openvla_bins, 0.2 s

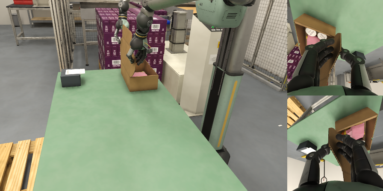R -152 -371 1441, -7 99 15, 99 8 -6, 6, tips 0 -13 145, 23 11 147, 0 11 147, -23 13 147. L -48 -188 1121, -23 69 69, -81 26 -53, 7, tips 0 14 145, 23 -11 147, 0 -11 146, -23 -12 147. Base. Camera 587, 4 -88 -48

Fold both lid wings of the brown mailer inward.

133 129 127 127 150 140 10 128 128 128 128 128 128 128 128 128 128 128 128 132 127 131 129 106 116 12 128 127 128 128 128 128 128 128 128 128 128 128 128 128 128
